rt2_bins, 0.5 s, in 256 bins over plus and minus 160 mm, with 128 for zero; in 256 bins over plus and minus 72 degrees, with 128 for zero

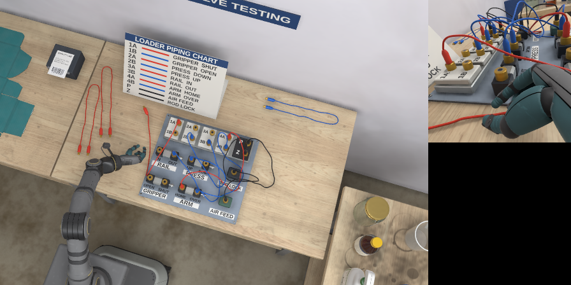R 629 3 39, 83 -7 -55, -9 -100 0, 5, tips 12 27 104, 13 52 105, 5 36 63. Base. Camera 178 -419 1957, 28 7 -96, 30 -95 2

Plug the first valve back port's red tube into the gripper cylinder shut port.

0 152 127 186 124 106 159 237 128 128 128 128 128 128 128 128 128 128 128 128
